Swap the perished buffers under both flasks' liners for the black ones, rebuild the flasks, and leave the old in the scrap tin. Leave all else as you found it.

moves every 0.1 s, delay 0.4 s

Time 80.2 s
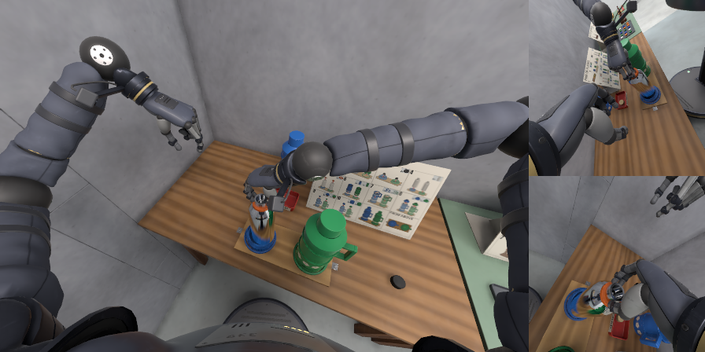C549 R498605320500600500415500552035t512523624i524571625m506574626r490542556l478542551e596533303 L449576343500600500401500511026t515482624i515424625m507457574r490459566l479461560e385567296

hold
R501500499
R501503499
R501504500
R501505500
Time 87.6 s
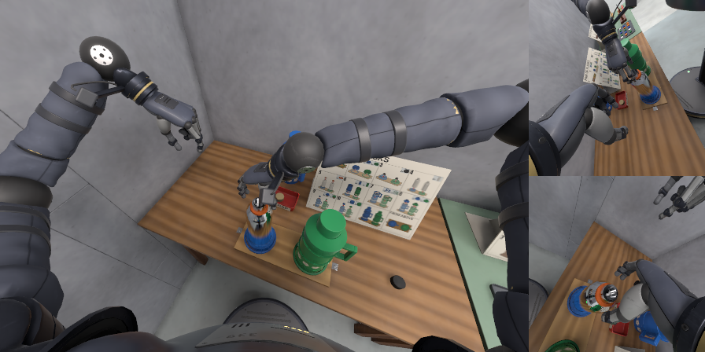C549 R496601320508600495415509552078t515500625i524594625m506594626r490540566l479539559e590527304 L449576343500600500401500511026t515482624i515424625m507457574r490459566l479461560e385567296

R501493510500505500500
R502485523500510500500
R504477536500515500500e498488496
R508471544500519500500e496485495
R512467547500521500500e497485495
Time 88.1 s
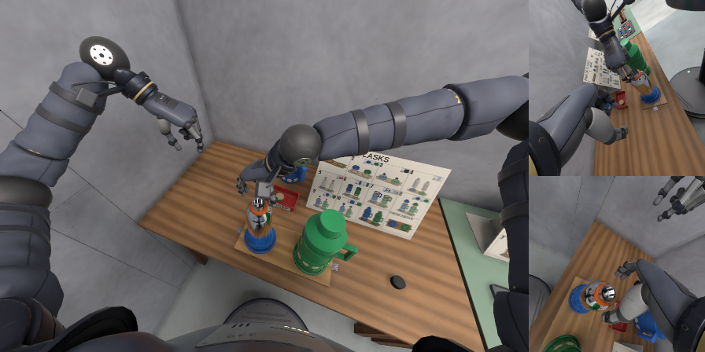C549 R496599321509599494417511554078t515500625i524594625m506594626r490540566l479539559e589525303 L449576343500600500401500511026t515482624i515424625m507457574r490459566l479461560e384567296

R515466547500522500500
R518468547501522500500
R520470548501521500500
R522474549501521500500
R524479550500521500500
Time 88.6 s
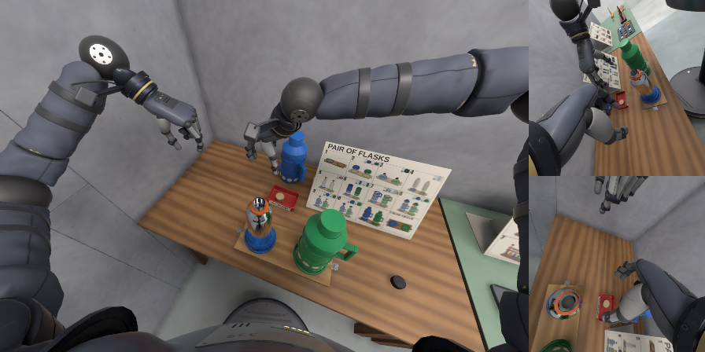C549 R501584344506599491440511579078t515500625i524594625m506594626r490540566l479539559e587519301 L449575343500600500401500511026t515482624i515424625m507457574r490459566l479461560e384567296

R526486551500521499500e484498505
R528494551501521499500e481500507
R528506549501522499500
R528519545501522500500
R527532540501521500500
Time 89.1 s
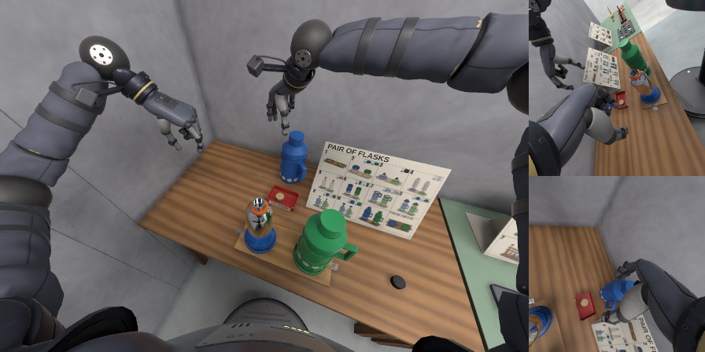C549 R513571371502599489476511596078t515500625i524594625m506594626r490540566l479539559e582516302 L449575343500600500401500511026t515482624i515424625m507457574r490459566l479461560e384567296

R525541534501521499500
R522548528501521499500
R518550522501521500500
R514543516501517500500
R509532511500512499500
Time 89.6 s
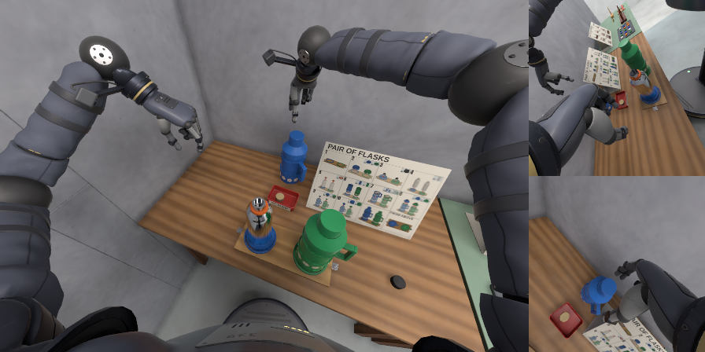C549 R527580392498599489512511599078t515500625i524594625m506594626r490540566l479539559e574522307 L449575343500600500401500511026t515482624i515424625m507457574r490459566l479461560e384567296

R505517505500507499500
R501506501
R500500500501500500500
R500500499
hold
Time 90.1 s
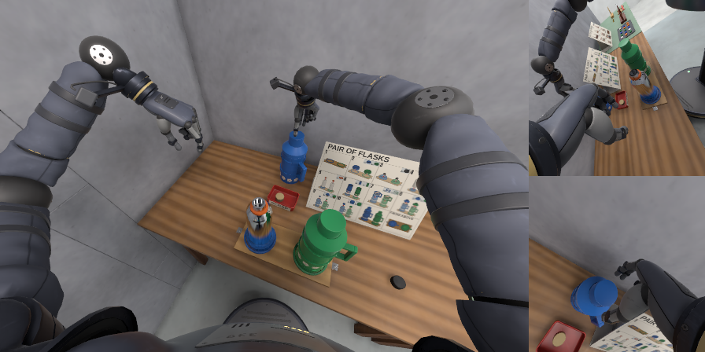C549 R534601402495599490542511590078t515500625i524594625m506594626r490540566l479539559e564537313 L449575343500600500401500511026t515482624i515424625m507457574r490459566l479461560e384567295

hold
R499506500500497500500
R499512500500494500500
R499517500500493500500
R499519500500493500500
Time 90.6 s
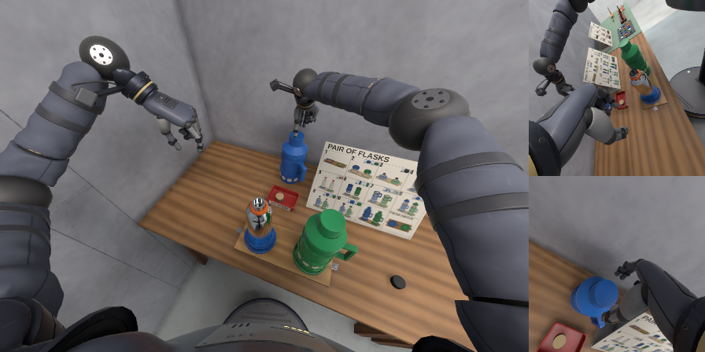C549 R535602402495599491543510590078t515500625i524594625m506594626r490540566l479539559e564538313 L449575343500600500401500511026t515482624i515424625m507457574r490459566l479461560e384567296

R499518500
R500513500
R500508500
R500505500
R500502500
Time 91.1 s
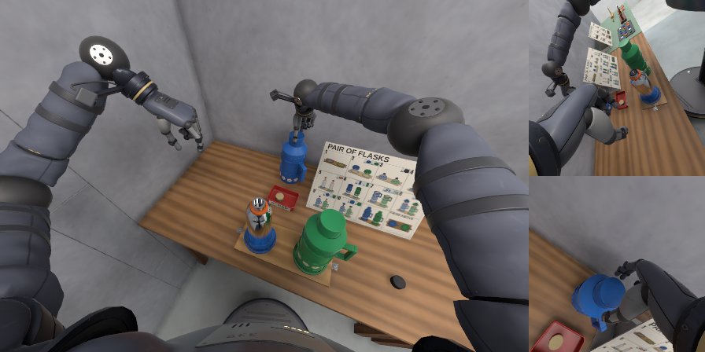C549 R534610402497599490533511594078t515500625i524594625m506594626r490540566l479539559e565543314 L449575343500600500401500511026t515482624i515424625m507457574r490459566l479461560e384567296

hold
hold
R500500500500499500500t500507500i500490501m500492500
Rt500511500i500487501m500489500
Rt500511500i500488500m500488500
Rt500510500i500490500m500488500
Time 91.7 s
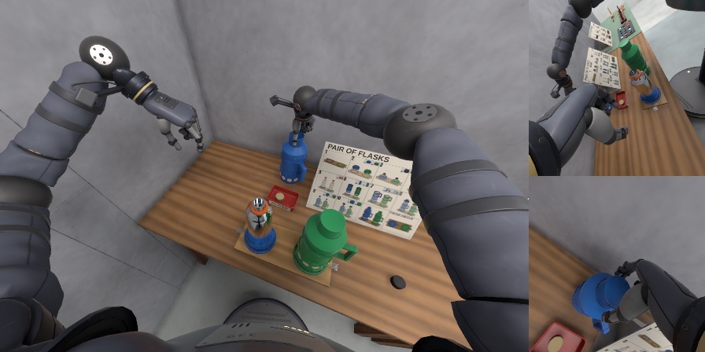C549 R534613402497599490533511594078t515500625i524594625m506594626r490540566l479539559e565544314 L449575343500600500401500511026t515482624i515424625m507457574r490459566l479461560e384567296

Rt500497500i500502500
R500499499t501514499i499494499m500494498r500500499l500500499
Rt502533494i498487498m500488496r500500497l500500497
Rt504545488i498480496m500482494l501500497
R500497500t504542489i498479496r500500497
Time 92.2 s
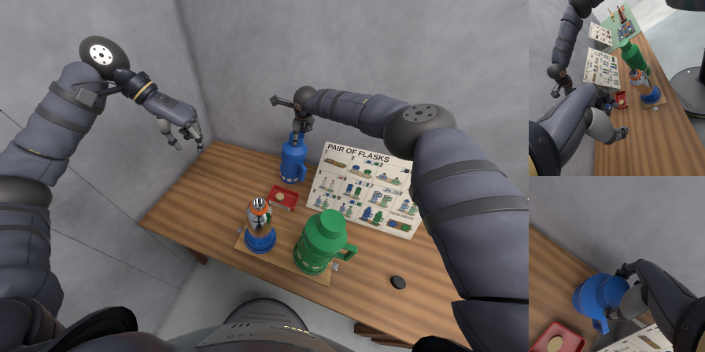C549 R534613403497599490532511594058t515508625i524582626m506581626r490540566l479539559e565544314 L449575343500600500401500511026t515482624i515424625m507457574r490459566l479461560e384567296

R499493499t504544487i498475495m499477493r500500497l501501498
R496487497500499500500l501501498
R493481494500497500500r500500497l500500498
R488475489500494500500l500500498
R484471486500492500500r500501497l500500498
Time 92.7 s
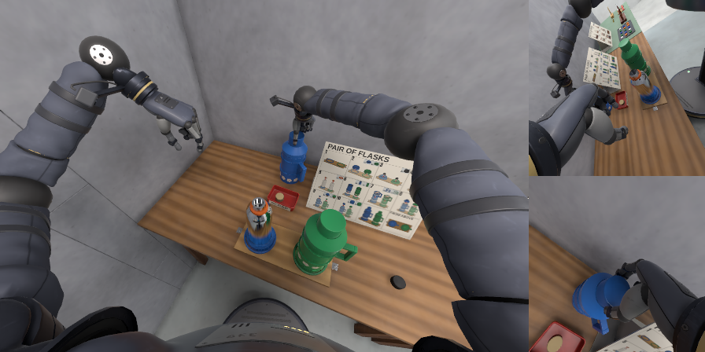C549 R534612402497599490532511594055t515512625i524582625m506581626r490540562l479540556e565544314 L449576343500600500401500511026t515482624i515424625m507457574r490459566l479461560e384567295

R479467483500491500500
R475463481500489500500t503543487r500501498l500501498
R471459477500487500500
R468457474499485500500e500472492
R467456473499484500500m500477493r500501499l500501499
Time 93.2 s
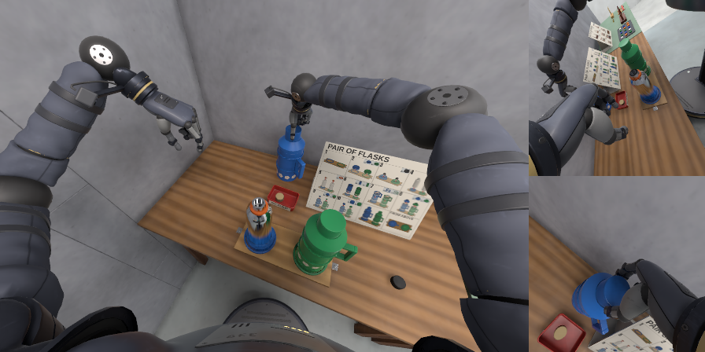C549 R528601397498599490523510597054t515512625i524582625m505581626r490541558l479540553e568537312 L449575343500600500401500511026t515482624i515424625m507457574r490459566l479461560e384567295

R466456474500484500500
R467456474500484500500
R467456474499484499500
R467456475499484499500
R468455475500485500500
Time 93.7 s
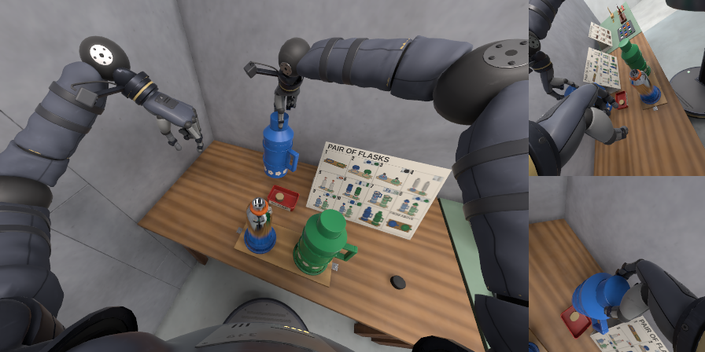C549 R510577383501599490494510599054t515512625i524582625m506581626r490542556l478542551e569521308 L449576343500600500401500511026t515482624i515424625m507457574r490459566l479461560e384567296

R470454474500485500500
R472455472500484500500
R477459469500484500500
R483463466500484500500
R490470463500484500500e507485489
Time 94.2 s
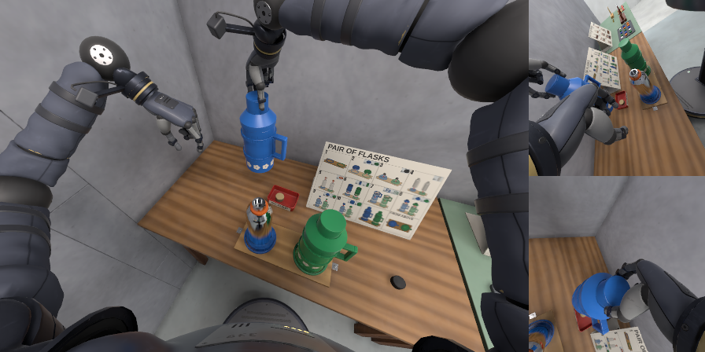C549 R494556371505599491468510594054t515512625i524582625m506581626r490542556l478542551e565513304 L449576343500600500401500511026t515482624i515424625m507457574r490459566l479461560e385567295

R497477461500485500500
R504484459499485500500
R509491458499486500500
R514500458500486500500
R517506458500487500500
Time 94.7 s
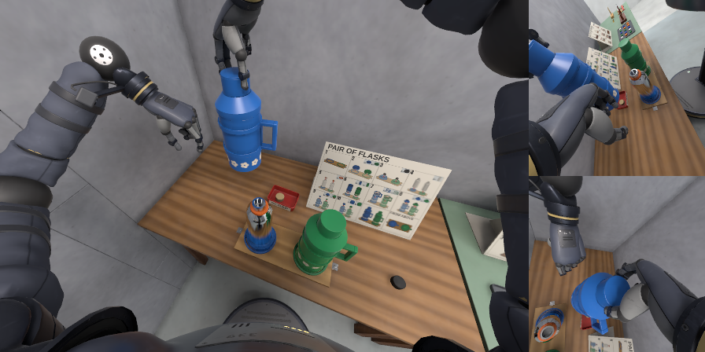C549 R484537353508599493441510580054t515512625i524582625m506581626r490542556l478542551e563505300 L449576343500600500401500511026t515482624i515424625m507457574r490459566l479461560e385567295

R517509462499489500500e531504492
R515510468499490500500e526504493
R512509475499492500500
R509507481499494500500
R506505486499496499500
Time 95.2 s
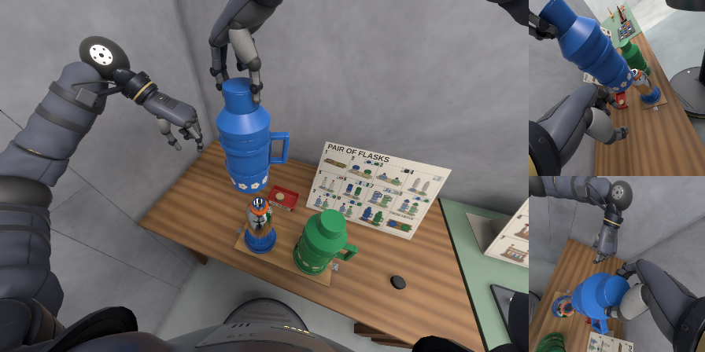C549 R491536329509599496421510561054t515512625i524582625m506581626r490542556l478542551e581504295 L449575343500600500401500511026t515482624i515424625m507457574r490459566l479461560e384567295

R504503490500497499500 L500500500
R502501495
R501499498
hold
hold
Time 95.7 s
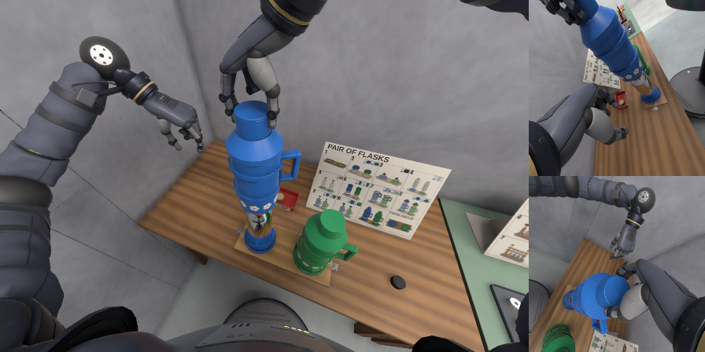C549 R496541319511599497415511552054t515512625i524582625m506581626r490542556l478542551e588506293 L449576343500600500401500511026t515482624i515424625m507457574r490459566l479461560e384567295

R500501500
R500503500
R501507500499500500500
R501511499499500501500
R500516499
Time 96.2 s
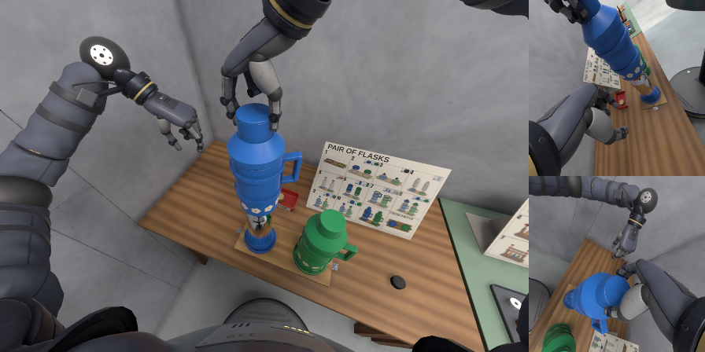C549 R496541319510599497415511552054t515512625i524582625m506581626r490542556l478542551e589506293 L449576343500600500401500511026t515482624i515424625m507457574r490459566l479461560e384567295

R500520500
R500525500e504507502
R500530500e504508503
R500537499e504512506
R500544499e503516508
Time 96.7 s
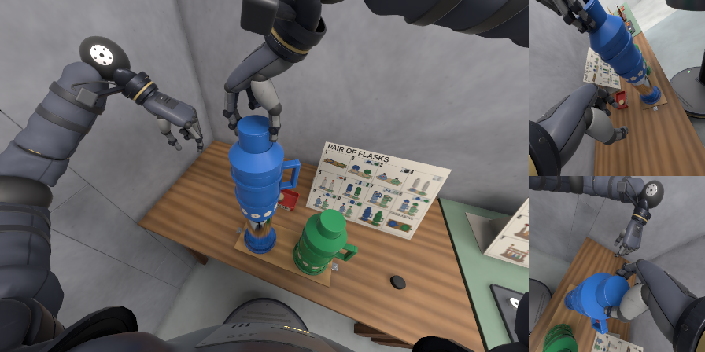C549 R496549319510599496415510552054t515512625i524582625m506581626r490542556l478542551e590510295 L449576343500600500401500511026t515482624i515424625m507457574r490459566l479461560e384567296

R500549500e502518509
R500550500e501518509
R500547499e499518509
R500543499e498518509
R500535499e498516508
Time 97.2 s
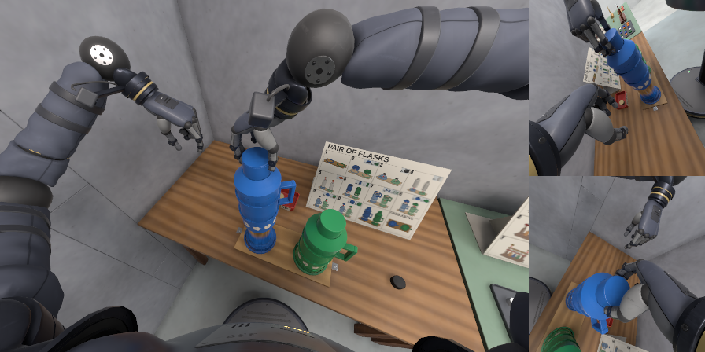C549 R496568319510599496415510552054t515512625i524582625m506581626r490542556l478542551e592515297 L449576343500600500401500511026t515482624i515424625m507457574r490459566l479461560e384567296

R500527499e498513506
R500518499e499509504
R501512500e500505502
R500507500
R500504499
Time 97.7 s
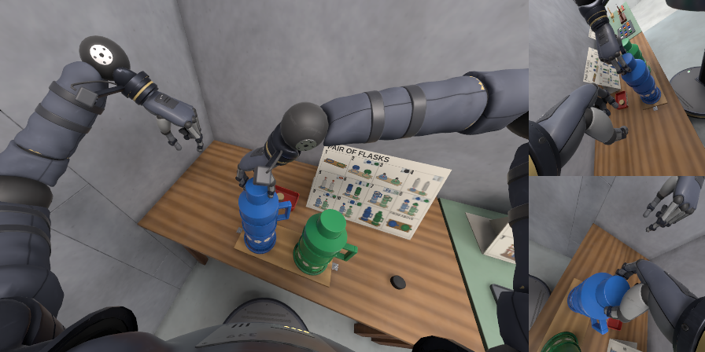C549 R496592319510599496415511552054t515512625i524582625m506581626r490542556l478542551e591525302 L449576343500600500401500511026t515482624i515424625m507457574r490459566l479461560e384567296

hold
R500500500
R500499500
hold
hold
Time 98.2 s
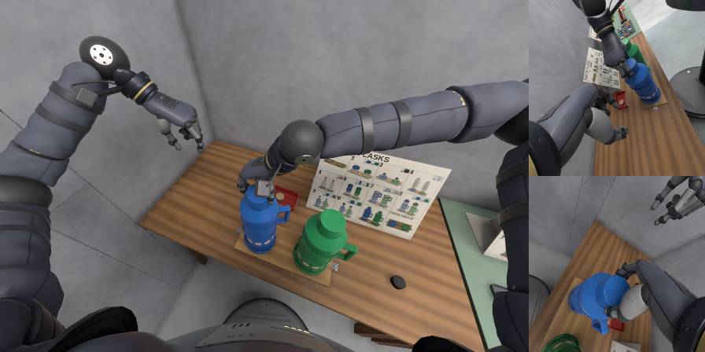C549 R496598319510599496415510552054t515512625i524582625m506581626r490542556l478542551e591528303 L449576343500600500401500511026t515482624i515424625m507457574r490459566l479461560e384567296

hold
hold
hold
hold
hold
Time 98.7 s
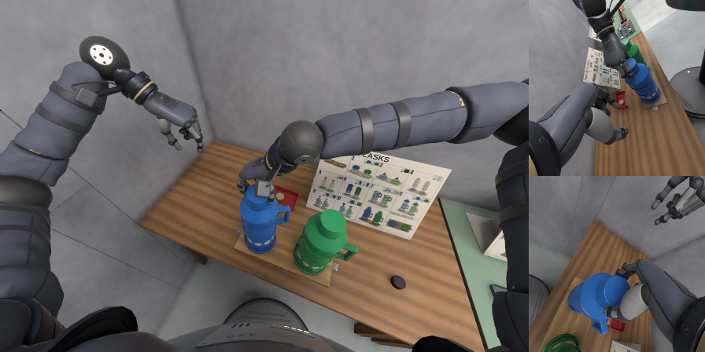C549 R496598319510599496415510552054t515512625i524582625m506581626r490542556l478542551e591528303 L449576343500600500401500511026t515482624i515424625m507457574r490459566l479461560e384567296

R500499500
R500499501
hold
hold
hold
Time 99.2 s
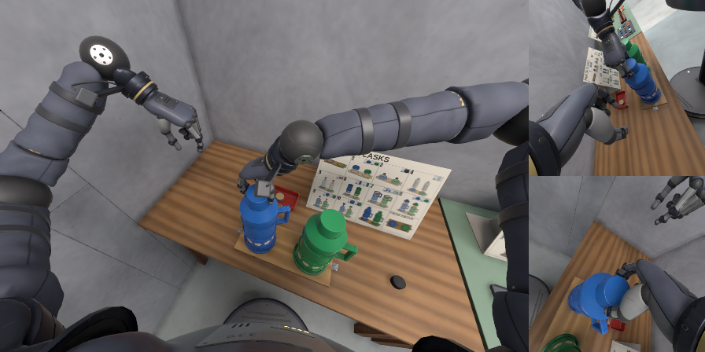C549 R496598319510599496415510552054t515512625i524582625m506581626r490542556l478542551e591528304 L449576343500600500401500511026t515482624i515424625m507457574r490459566l479461560e384567296

hold
hold
R500498500
hold
hold
